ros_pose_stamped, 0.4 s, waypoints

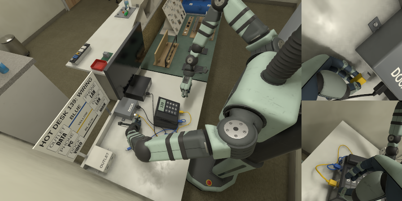R 334 -70 186, -17 -1 -99, -3 100 0, 22, tips 13 26 105, 17 57 106, 4 64 105, -8 28 56. L 570 178 48, 44 -89 -12, 1 -13 99, 7, tips 11 -37 103, 20 -56 106, 2 -57 109, -8 -28 56. Base. Camera 168 452 942, 37 -40 -84, -82 -56 -10
right_pose: {position: {x: 0.3344, y: -0.0698, z: 0.1859}, orientation: {x: 0.014, y: -0.996, z: 0.004, w: 0.083}}
right_gripper: {position: 0.0223}
right_thumb: {thumb_x: 0.0127, thumb_y: 0.0258, thumb_z: 0.1049}
right_index: {index_x: 0.0169, index_y: 0.0573, index_z: 0.1063}
right_middle: {middle_x: 0.0037, middle_y: 0.0639, middle_z: 0.1052}
right_ring: {ring_x: -0.0080, ring_y: 0.0276, ring_z: 0.0563}
left_pose: {position: {x: 0.5700, y: 0.1782, z: 0.0477}, orientation: {x: 0.733, y: 0.153, z: 0.167, w: 0.641}}
left_gripper: {position: 0.0071}
left_thumb: {thumb_x: 0.0111, thumb_y: -0.0371, thumb_z: 0.1031}
left_index: {index_x: 0.0199, index_y: -0.0563, index_z: 0.1062}
left_middle: {middle_x: 0.0022, middle_y: -0.0573, middle_z: 0.1086}
left_ring: {ring_x: -0.0079, ring_y: -0.0277, ring_z: 0.0562}
base: {forward: 0.0000, left: 0.0000, turn_left: 0.000}

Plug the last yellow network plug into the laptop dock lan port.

right_pose: {position: {x: 0.3348, y: -0.0698, z: 0.1858}, orientation: {x: 0.014, y: -0.996, z: 0.003, w: 0.083}}
right_gripper: {position: 0.0225}
right_thumb: {thumb_x: 0.0127, thumb_y: 0.0259, thumb_z: 0.1049}
right_index: {index_x: 0.0162, index_y: 0.0573, index_z: 0.1063}
right_middle: {middle_x: 0.0037, middle_y: 0.0644, middle_z: 0.1059}
right_ring: {ring_x: -0.0077, ring_y: 0.0273, ring_z: 0.0559}
left_pose: {position: {x: 0.5758, y: 0.1793, z: 0.0479}, orientation: {x: 0.736, y: 0.185, z: 0.143, w: 0.636}}
left_gripper: {position: 0.0000}
left_thumb: {thumb_x: 0.0161, thumb_y: -0.0645, thumb_z: 0.0869}
left_index: {index_x: 0.0180, index_y: -0.0404, index_z: 0.1011}
left_middle: {middle_x: 0.0031, middle_y: -0.0422, middle_z: 0.1032}
left_ring: {ring_x: -0.0081, ring_y: -0.0274, ring_z: 0.0559}
base: {forward: -0.0002, left: 0.0000, turn_left: 0.000}
